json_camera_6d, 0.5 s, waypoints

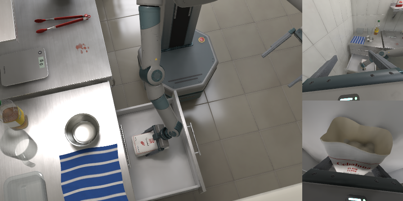R -31 256 1872, -60 42 68, 24 91 -34, 113. L 449 -111 1147, -74 62 26, -57 -78 24, 128. Camera 2319, 2 -36 -93
{"right": {"position": [-0.031, 0.256, 1.872], "rotation": [0.759, 0.041, 0.649, 0.243, 0.908, -0.341], "gripper": 0.113}, "left": {"position": [0.449, -0.111, 1.147], "rotation": [-0.355, -0.026, -0.935, -0.574, -0.783, 0.240], "gripper": 0.128}}

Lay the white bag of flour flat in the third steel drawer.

{"right": {"position": [-0.031, 0.256, 1.871], "rotation": [0.759, 0.040, 0.649, 0.243, 0.909, -0.340], "gripper": 0.128}, "left": {"position": [0.450, -0.113, 1.146], "rotation": [-0.355, -0.028, -0.934, -0.574, -0.782, 0.241], "gripper": 0.128}}
